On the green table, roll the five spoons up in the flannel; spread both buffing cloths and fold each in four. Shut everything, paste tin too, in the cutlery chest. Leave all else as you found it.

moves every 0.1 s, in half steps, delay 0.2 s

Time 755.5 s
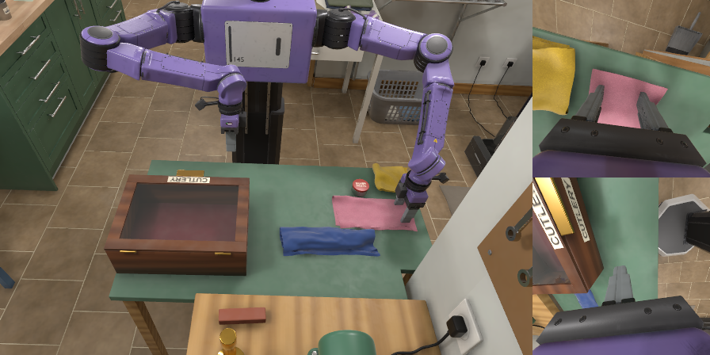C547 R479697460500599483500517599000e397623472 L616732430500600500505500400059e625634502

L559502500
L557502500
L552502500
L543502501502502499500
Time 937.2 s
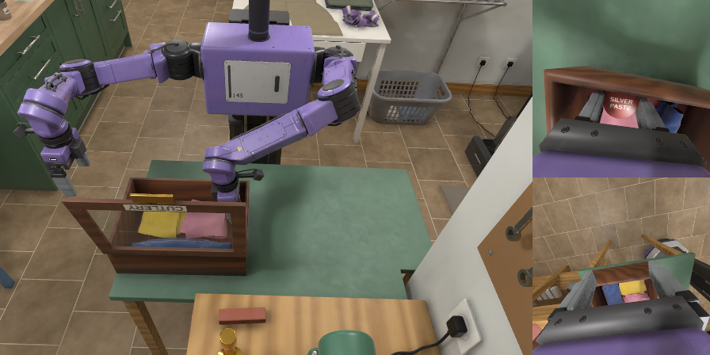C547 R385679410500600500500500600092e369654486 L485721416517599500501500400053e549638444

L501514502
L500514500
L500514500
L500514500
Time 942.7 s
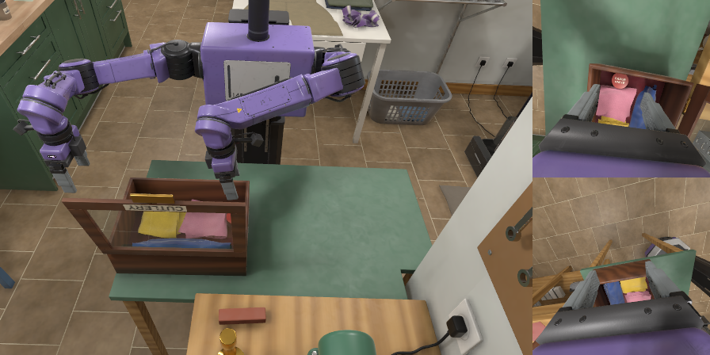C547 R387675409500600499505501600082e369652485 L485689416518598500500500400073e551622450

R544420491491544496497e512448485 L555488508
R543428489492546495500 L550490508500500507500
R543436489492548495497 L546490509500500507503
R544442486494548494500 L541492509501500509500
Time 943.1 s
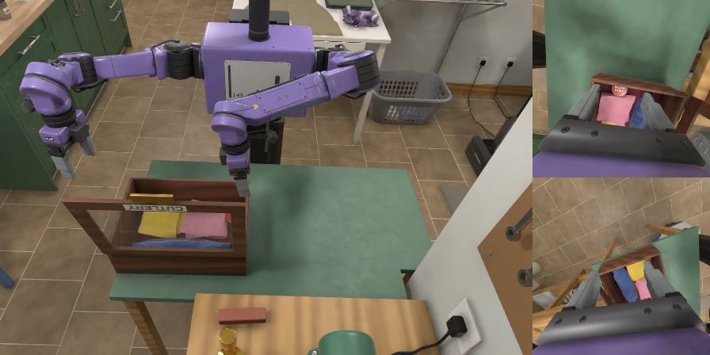C547 R393662408501600494528506596075e371645483 L493687417515599500501500400073e561620450

R544448486493548493497 L540492508501500509500
R544452484493548493500 L539494509501500509500
R542454485491548494497 L539494509501500509500
R541456483492548495500 L534496509501500509500
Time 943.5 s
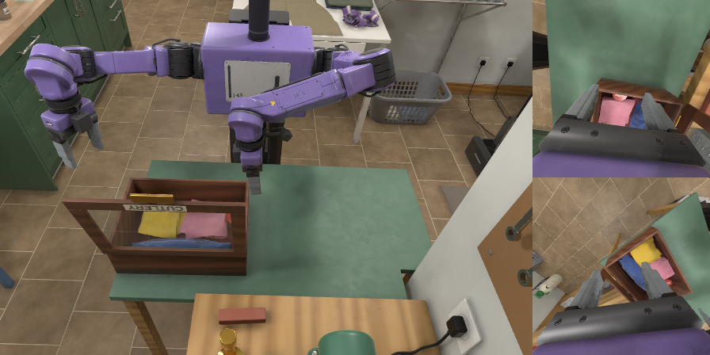C547 R400653406502599490552508585069e374639480 L500686419510599500500500400076e571619452

R541460483494548494497 L534496509501500509503
R541462483494548494500 L533496507501500509500e550510508
R540464481493548493497e520476483 L533496507501500509500e551512510
R539466482491548494500 L533498507501500509500
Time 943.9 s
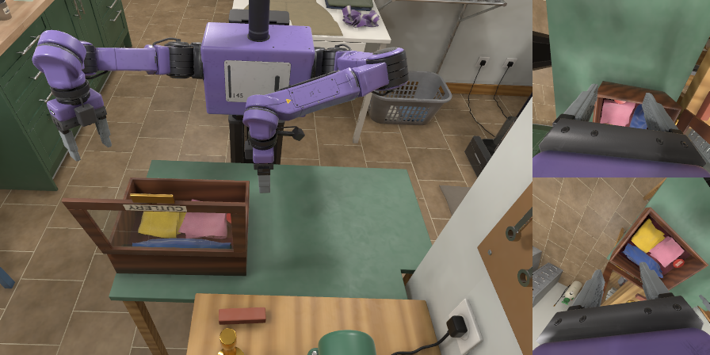C547 R407647403501599486573509568063e377633478 L505685420505600500500500400079e579620454

R539468482491548494500 L533500507500500507500
R539470482493548493500 L533500507499500506500
R540470481494548490496 L534498509500500504503
R540470481494548487500 L534498509
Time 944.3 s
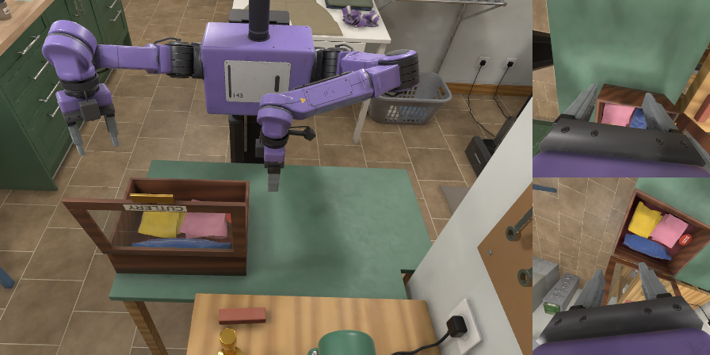C547 R413642400500598482589508546060e380629475 L511685421501600500500500400079e586621455

R541470479493546485500 L534500509
R541470479491546487500e522480486 L533500507500500500500
R541472479491546487495e524480485 L533500507
R541472479491546487500e525480484 L533500507
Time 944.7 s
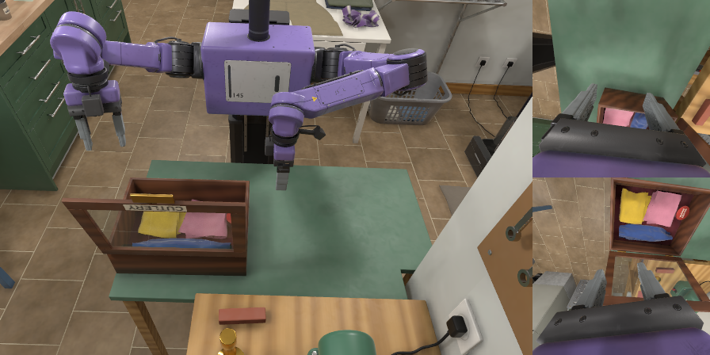C547 R419637397502598478598503521056e384625473 L516685422499600500500500400082e592622458

R541472479493546485500e526476486 L533500507500500500503
R540472477493546485500e527476487 L533500507
R539474475493548485496e527476487 L533500507500500500503
R539476475493548485500 L533500507
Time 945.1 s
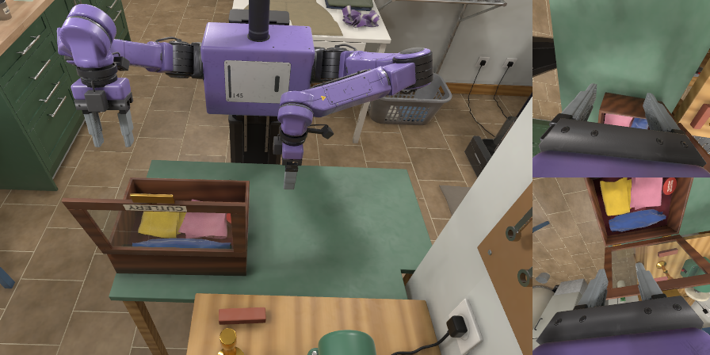C547 R426633393503596474600496496051e388621471 L521685424499600500500500400085e597623461

R537476476493548485500 L531500508
R536480475493546485500 L531500508
R536480475491546487496 L530500507e526512514
R533484474491546487500 L530500507
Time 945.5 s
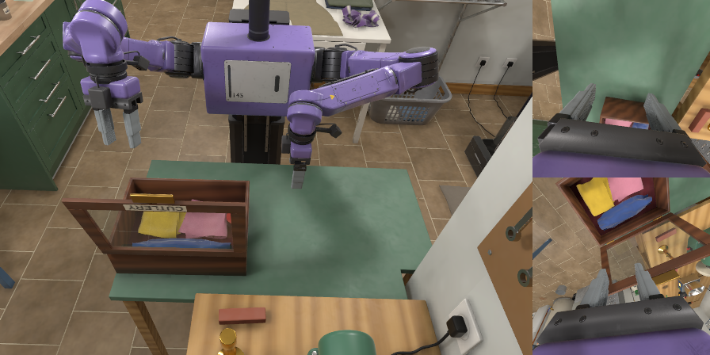C547 R432629389503595470595487470047e393617469 L526685425499600500500500400086e601623463

R533486474491546487497 L528500506500500500503
R532488472493546485500e530486488 L528500506
R529490472493546485500e530488488 L528500506502500499503
R528494473495546484500e527490487 L526500507
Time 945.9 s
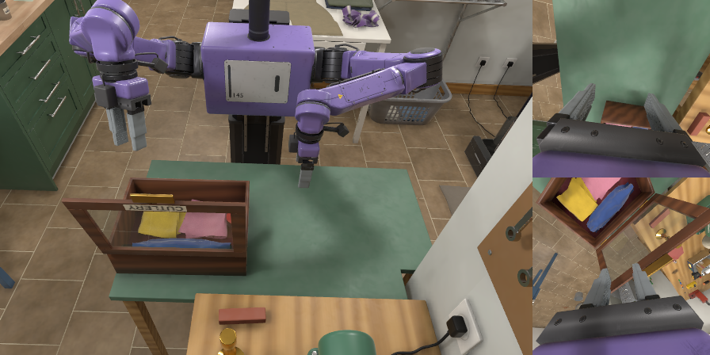C547 R437627385502594465583479448040e397614468 L531685426499600500500500400089e605625466

R527498471493544481497e523492488 L526500507
R527498471493544478500 L525500506500500500500
R526500469492542477500 L525500506
R526502469492542477500 L523500507
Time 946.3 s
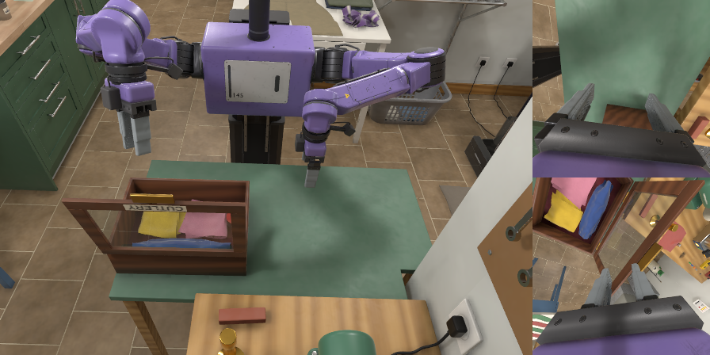C547 R441626381502592462565470430037e402613466 L535685427500600500500500400090e608626468

R525504468492542477496 L523502507
R525506468493542474500 L522502505
R522506464493542474500 L522504505
R522508464493542474500e511506488 L520504506
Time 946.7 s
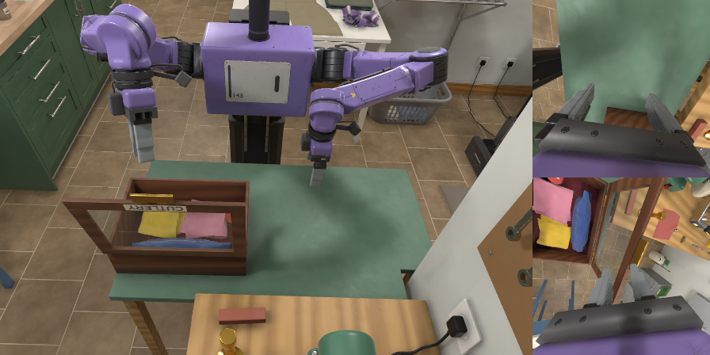C547 R445626376504591458543460419033e405612465 L539685428499600500500500400090e611627471

R520510464494540475497 L520504506
R517512468492538477500 L518502505
R514512470493534478500 L517502504
R513510475494530483500 L512502504
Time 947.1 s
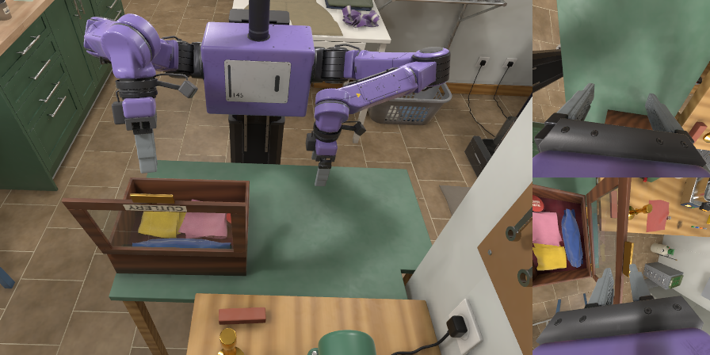C547 R449628370507588454517453413030e407612463 L542686428499600500500500400090e613628473

R509508480496522486500 L509502504
R504504488497514492500
R501502494
hold
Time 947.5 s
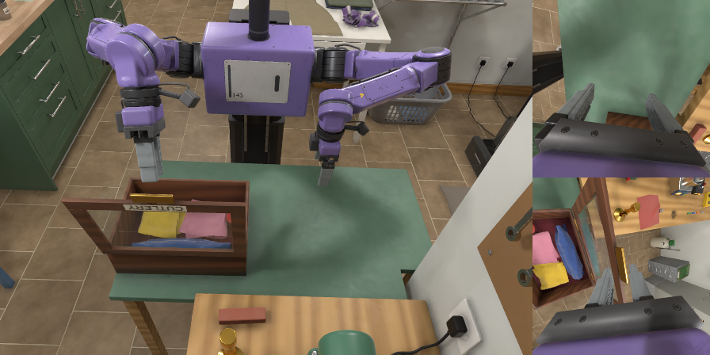C547 R450629367507587450501450413030e408612462 L544686429499600500500500400090e614629475

R500500500
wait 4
R502504499
R501508497
R501510494
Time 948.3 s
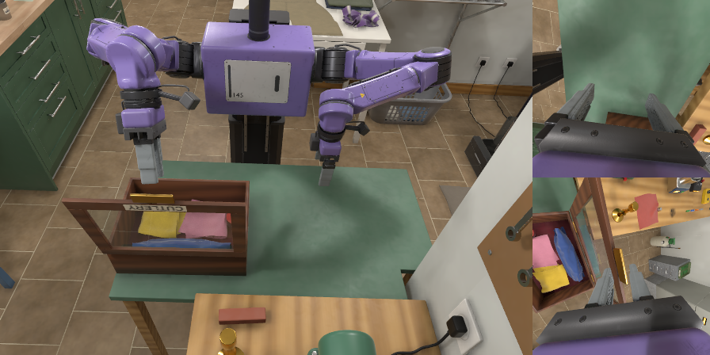C547 R450630366507586450500450413030e408612462 L544686429500600500500500400090e614629475

R500512493
R502512492
R502514492
R502512492
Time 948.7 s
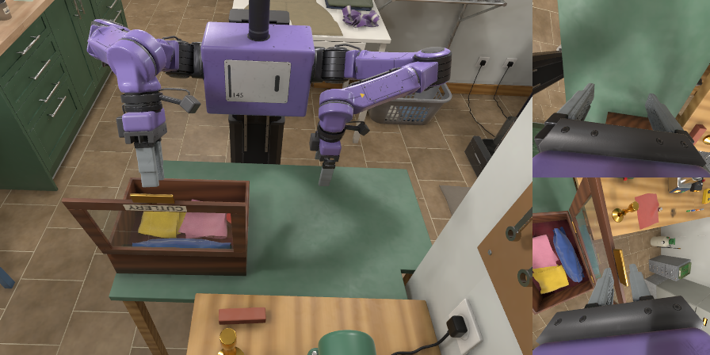C547 R451631365507586450500450413030e408613461 L544686429500600500500500400090e614629475

R500512493
R500512493
R500514493
R502514492
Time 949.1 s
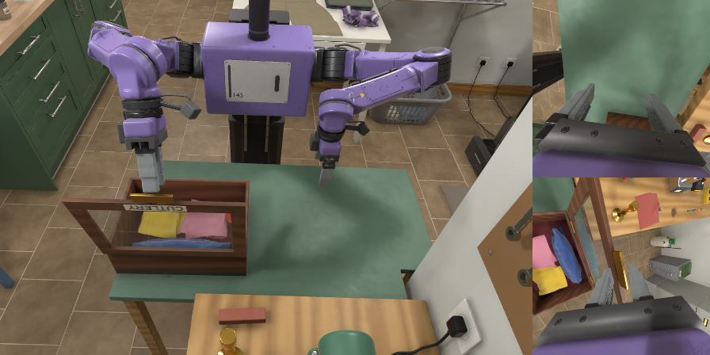C547 R451633364507586450500450413030e409614461 L544686429500600500500500400090e614629475

R503514493
R503514493
R503514493
R502512492
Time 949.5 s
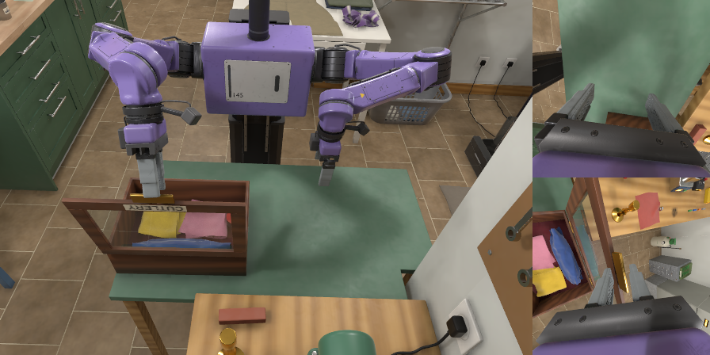C547 R451636363507586450500450413030e409614460 L544686429500600500500500400090e614629475

R500512493e500512493
R500512493
R500510493
hold
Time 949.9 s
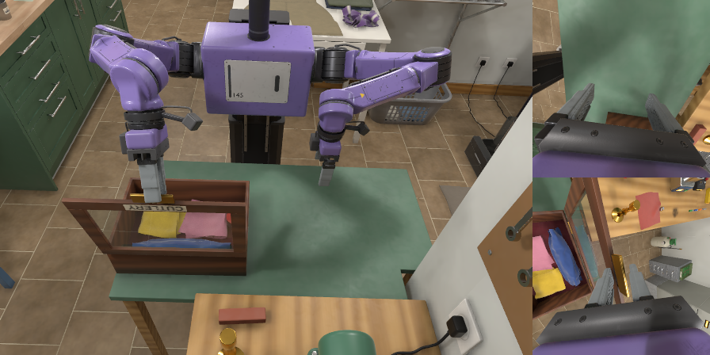C547 R451638362507586450500450413030e409616459 L544686429500600500500500400090e614629475

hold
hold
R499500503498500501496
R500500507499498498500
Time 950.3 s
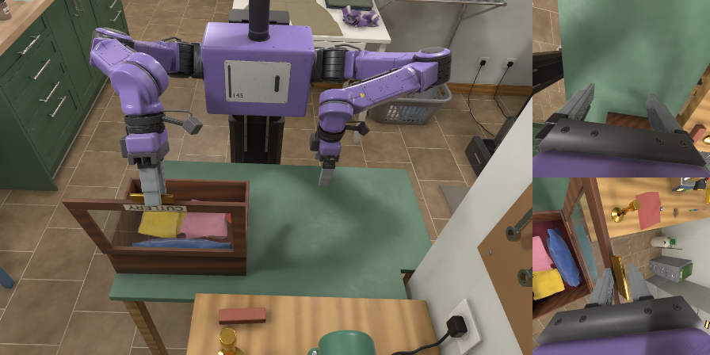C547 R451639361507586450500450413030e409616459 L544686429500600500500500400090e614629475

R500498514498498497495
R500496522497496495500
R499494532496494493500
R498494537495494492500
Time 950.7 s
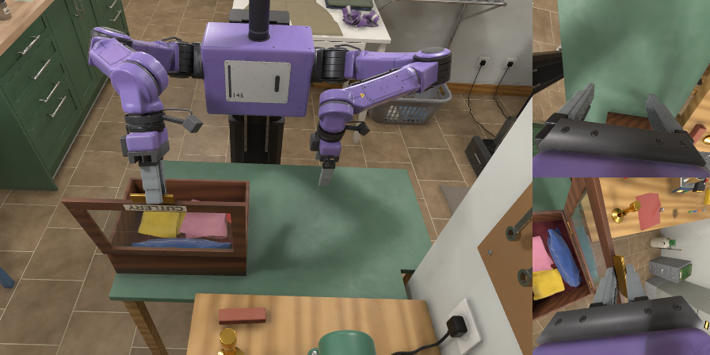C547 R451638362509586449500449414021e407616460 L544686429500600500500500400090e614629475

R498494542494492490500
R499494543494492490500
R499496543494492487500
R499496543494492487500e448516531
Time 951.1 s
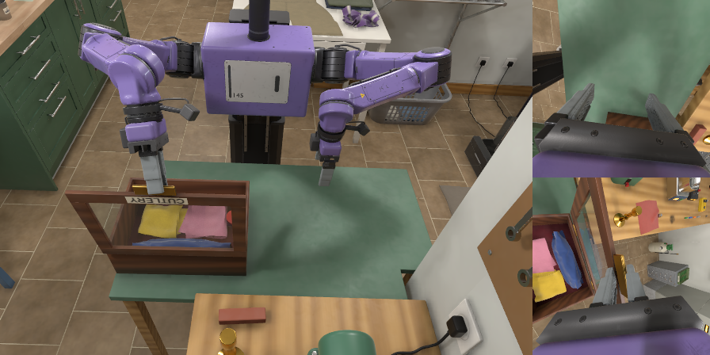C547 R451638368515583447501446416021e399616465 L544686429499600500500500400090e614629475

R499498543494492487500e447522532
R499500543492490488500
R499500543491490487500
R500502540492490488500
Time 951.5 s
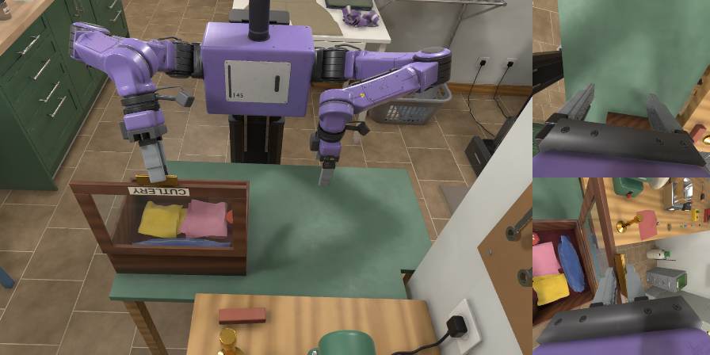C547 R451637375523580444501443418021e391619470 L544686429499600500500500400090e614629475

R500500538492492488500
R500502531495494492500
R499502524496494493500
hold
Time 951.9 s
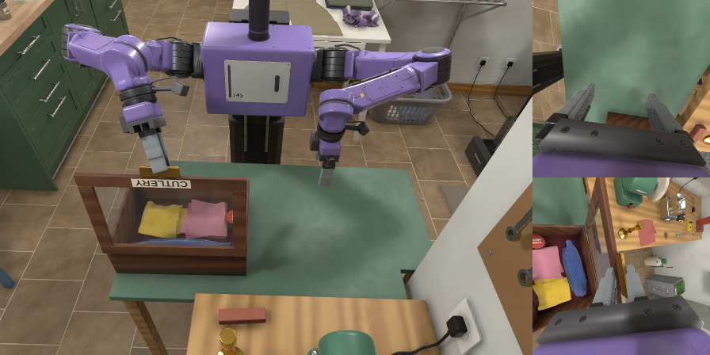C547 R451637381530576442501439421021e384622475 L544686429499600500500500400090e614629475

hold
hold
hold
R501502509500498496500
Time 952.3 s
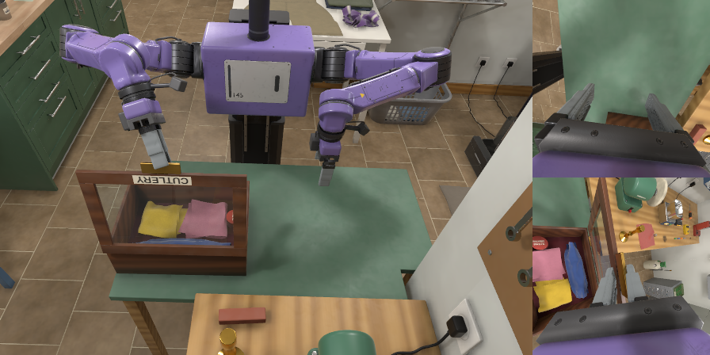C547 R451637383533574442501438422021e382623476 L544686429500600500500500400090e614629475

R500504519497496492500
R499506532495492489500
R498508542491490487500
R498510549489488483500
R498512553489486483500
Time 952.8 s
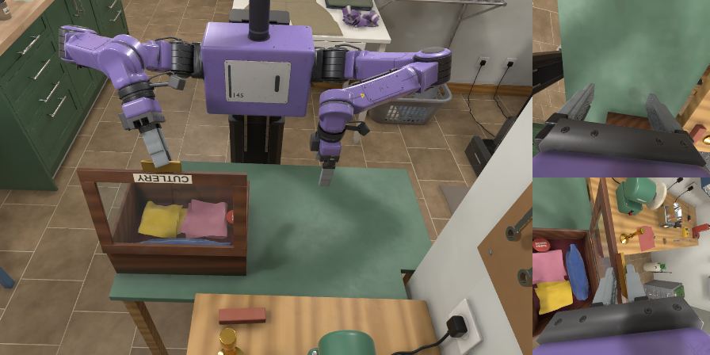C547 R451638386537572441501437423021e378626480 L544686429499600500500500400090e614629475

R499512555490484480500
R499514555490482480500
R499516555488482481500
R499520555489482483500
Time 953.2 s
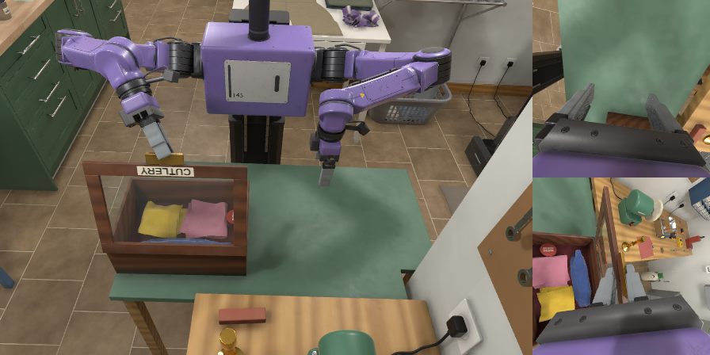C547 R451640394548564440500432427021e371633488 L544686429499600500500500400090e614629475

R498522553488482484500
R498524553488482484500
R499524550488482484500
R499526550488482484500
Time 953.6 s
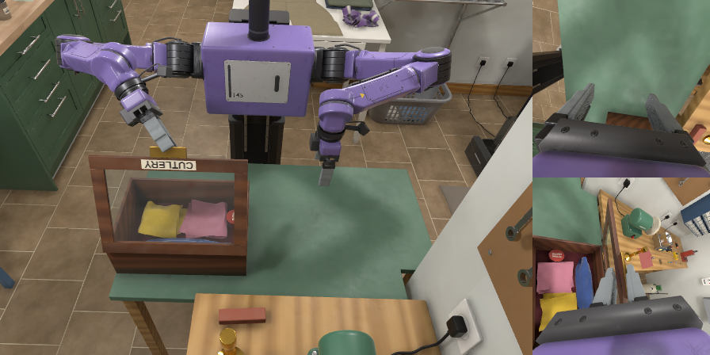C547 R450643402560555442500427431021e366642497 L544686429499600500500500400090e614629475

R499528550486482485500
R500530548486482485500
R498532546486482485500
R498534546487484487500
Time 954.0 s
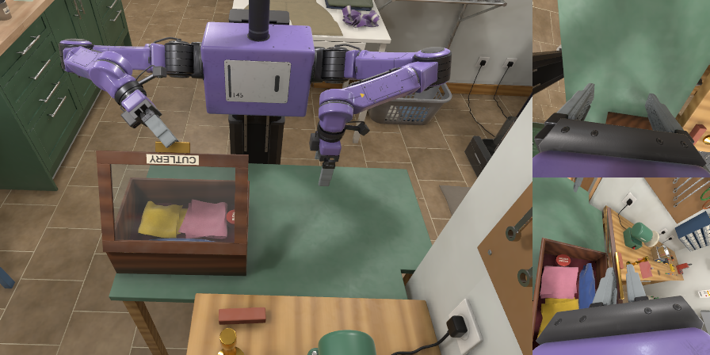C547 R450647410569545444500422437021e364649506 L544686429499600500500500400090e614629475

R497536544485484488500
R499538543485484488500
R498538542484482489500
R500538540485484491500
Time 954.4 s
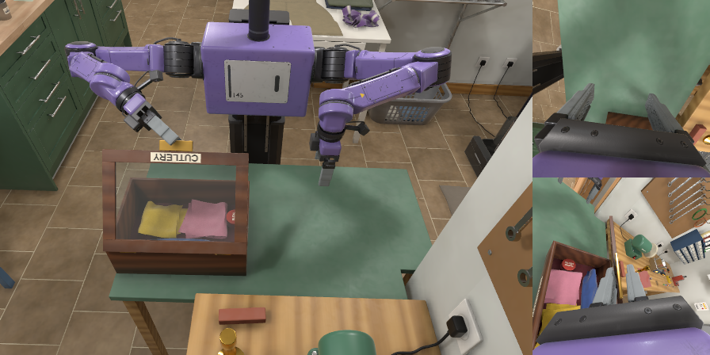C547 R450653418577536448500418443021e363656515 L544686429499600500500500400090e614629475

R499540539483484492500e504528552
R499542539481486493500
R499544536481488493500
R498544534481490496500
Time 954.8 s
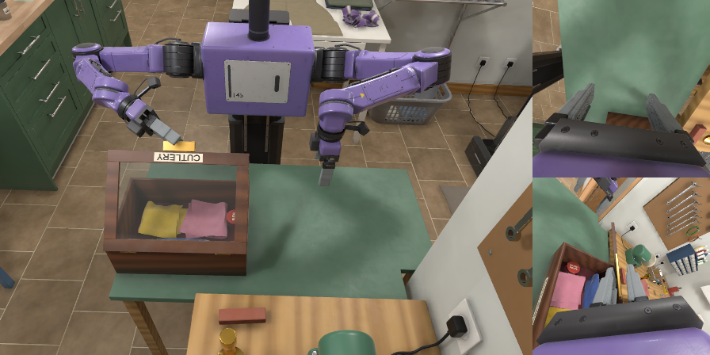C547 R450659424583527452500413451021e364661524 L544686429500600500500500400090e614629475

R500546533481490496500
R499546532482490497500
R500548531482492497500
R501548528483494499500
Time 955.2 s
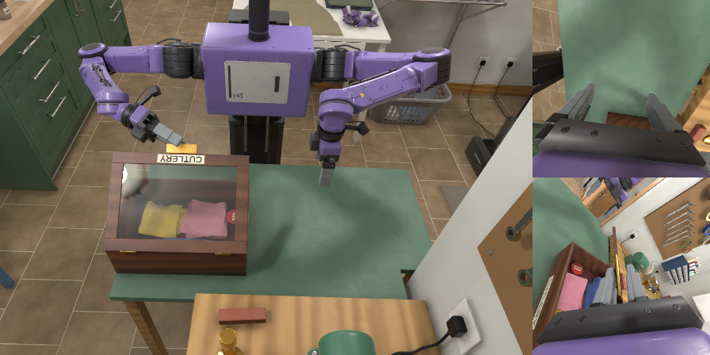C547 R449666430587519454500408461021e366666531 L544686429500600500500500400090e614629475

R500550526483494499500
R501550523483496499500
R501552523483498499500
R501552521483500499500
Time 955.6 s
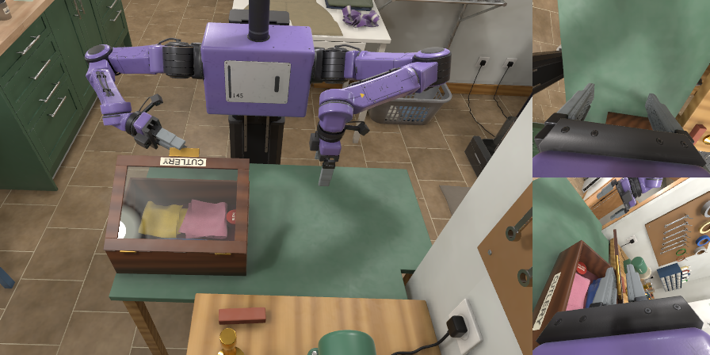C547 R449674434589514456500405470021e368671536 L544686429500600500500500400090e614629475

R501554521481500500500
R502552518482502502500e525534532
R501554516482502502500e527538531
R501554513482502502500
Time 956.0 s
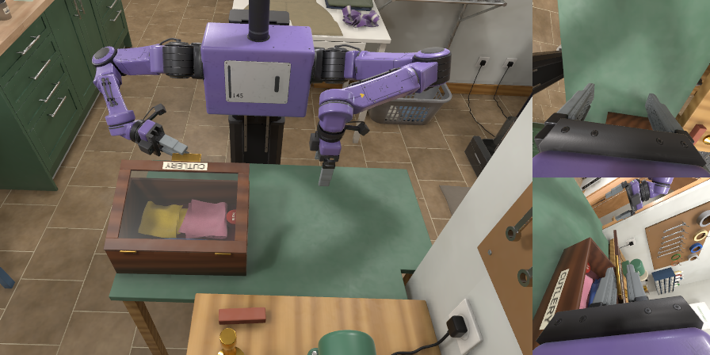C547 R449682437589509455499402480021e372676542 L544686429500600500500500400090e614629475

R500552512484502501500
R501546509486502500500
R500538507488502500500
R502528506491502501500
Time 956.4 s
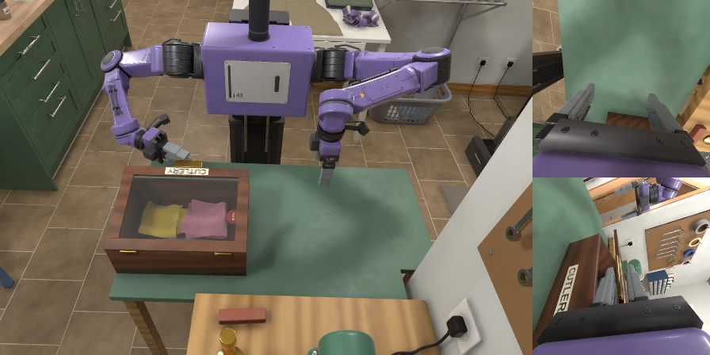C547 R449691440588505453499401489021e376682545 L544686429500600500500500400090e614629475

R500518504
hold
hold
hold
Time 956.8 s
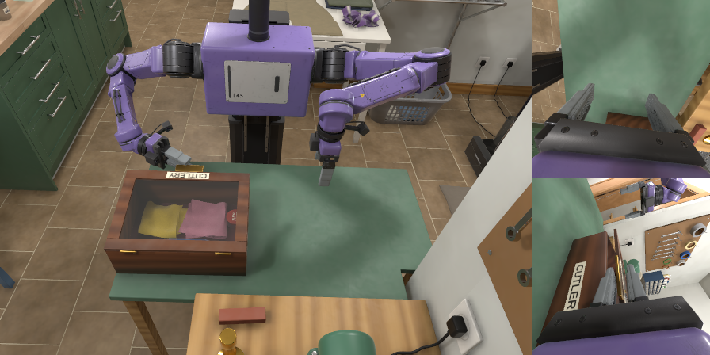C547 R450695440588503452500400494021e378684547 L544686429500600500500500400090e614629475

hold
R500500500
R500502500497500499500
R500506500
R497508499496502500500
R497508499
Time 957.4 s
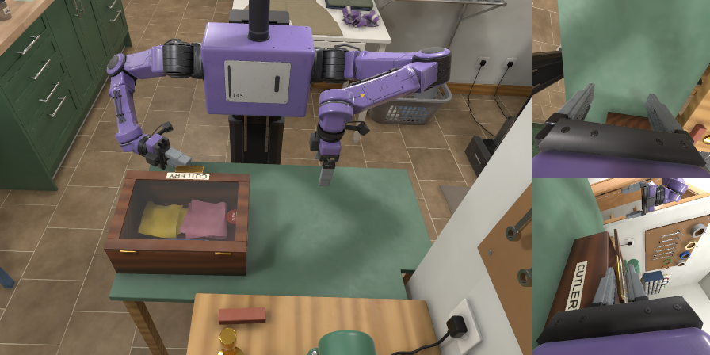C547 R450696440588502452499400495021e378685547 L544686429500600500500500400090e614629475

R497508499496502500500
R498510501496502500500
R500510500496502500500
R500510500496502500500
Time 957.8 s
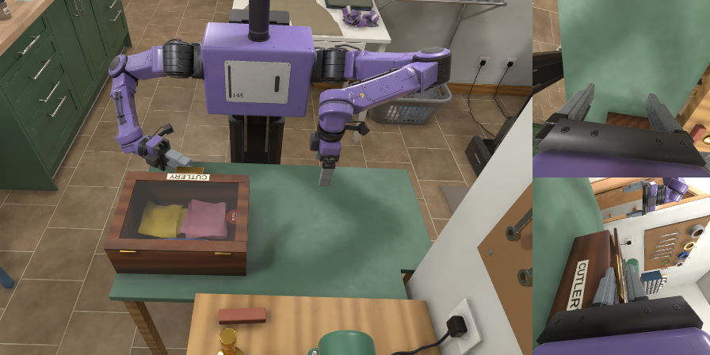C547 R449697440587501451500400497021e379686548 L544686429500600500500500400090e614629475

R500510500
R500510500496500500500
R500510500
R500510500
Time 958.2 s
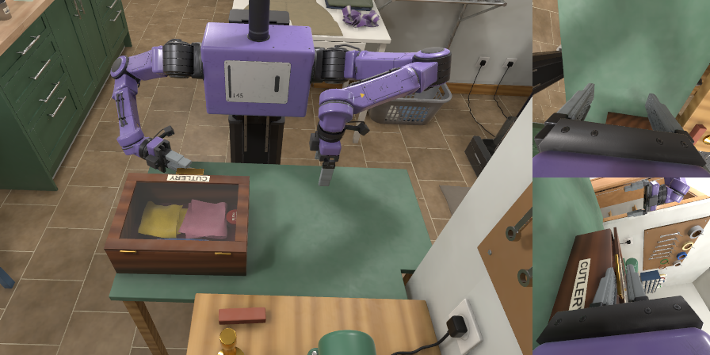C547 R449699440587500450500400499021e380687548 L544686429500600500500500400090e614629475

R500510500
R500510500
R500508500
R500506500
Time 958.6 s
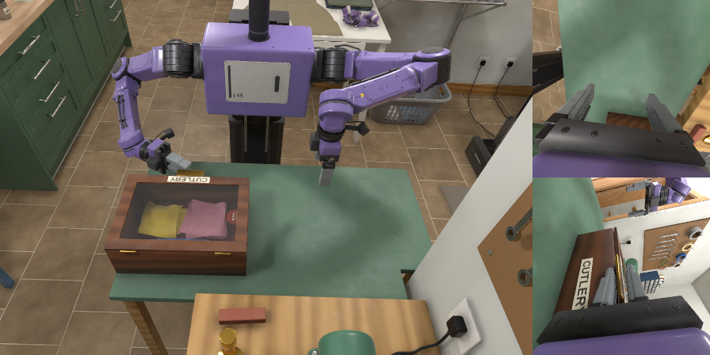C547 R449701440587500450500400500021e380688548 L544686429500600500500500400090e614629475

R500506500
hold
hold
hold
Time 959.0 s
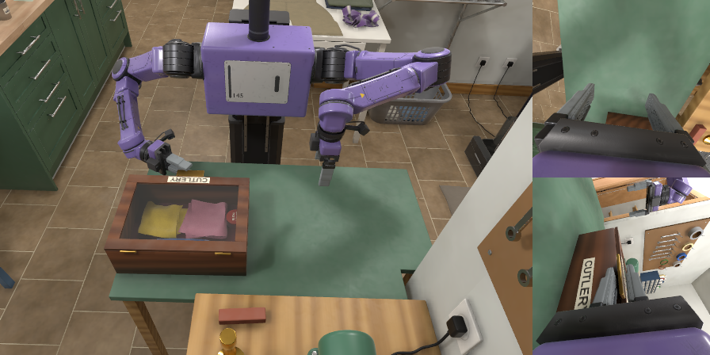C547 R449702440587500450500400500021e380688548 L544686429500600500500500400090e614629475

hold
R492500505500500500504
R483502511500500500510
R470502519
R460502523500500500507e506478527
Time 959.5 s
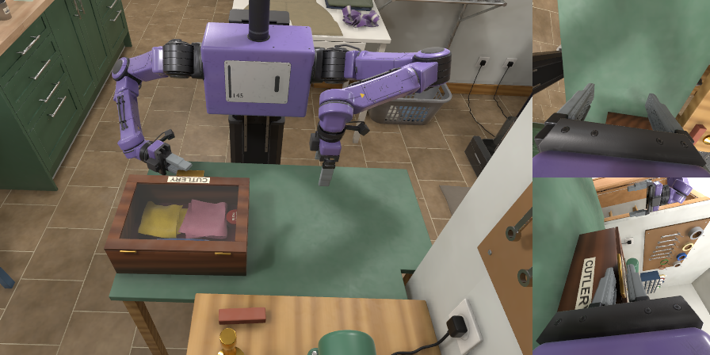C547 R448702441587500450500400500031e381688549 L544686429500600500500500400090e614629475

R452500528e506470532
R448500531500500500512e502464529
R447498532e499458529
R445494533500500500512e498456527
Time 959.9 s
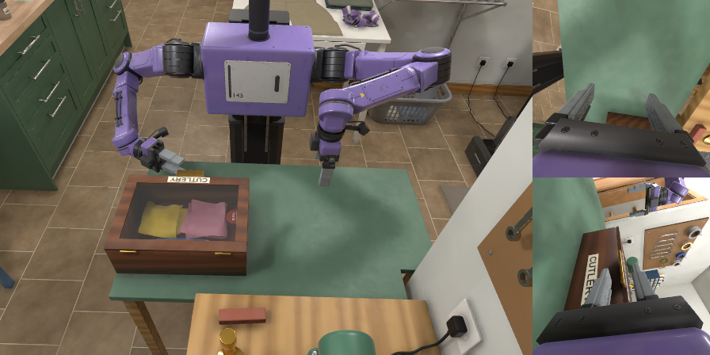C547 R441702445587500450500400500050e382684554 L544686429500600500500500400090e614629475

R445490533e500458526
R447484532499500498511e501458523
R448482531e500456522
R447480529499500498509e497452518
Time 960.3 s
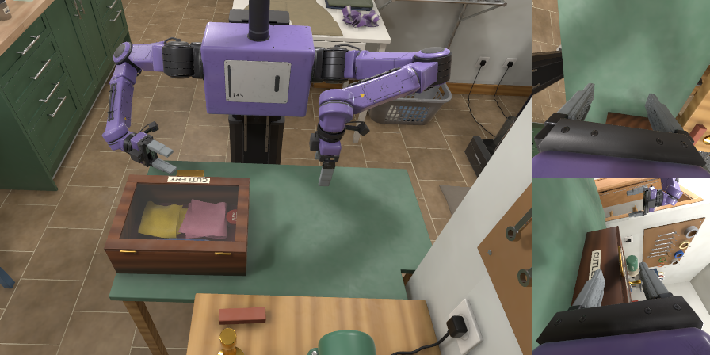C547 R432701450587500450500400500073e382677558 L544686429500600500500500400090e614629475

R449476528e501456521
R451472527500500500507e502456518
R455470526
R460472523498498501504
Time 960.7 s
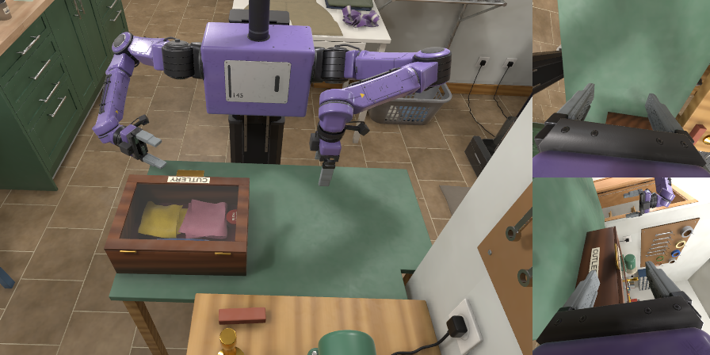C547 R424697455586500450500400500089e382670562 L544686429500600500500500400090e614629475

R470476519
R476480515e503480508
R485486510e500482504
hold
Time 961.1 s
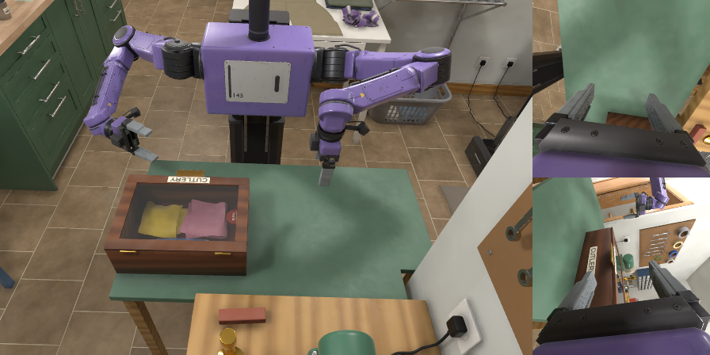C547 R419693458587500450501400500093e383666564 L544686429500600500500500400090e614629475

hold
hold
hold
hold
